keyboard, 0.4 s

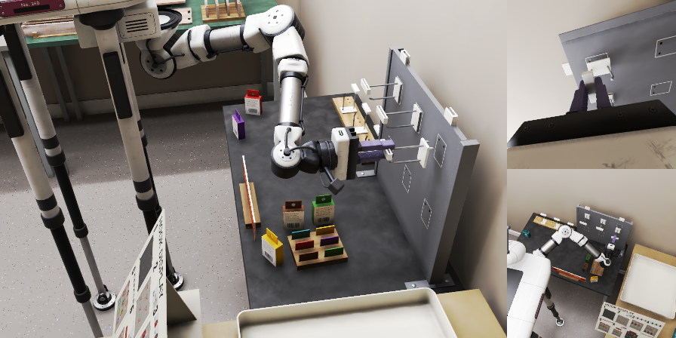R 259 680 909, 99 0 11, 0 100 1, 15. Base. Camera 1769, -3 62 78, 100 5 0

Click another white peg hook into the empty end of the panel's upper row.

> d7 r1 x15
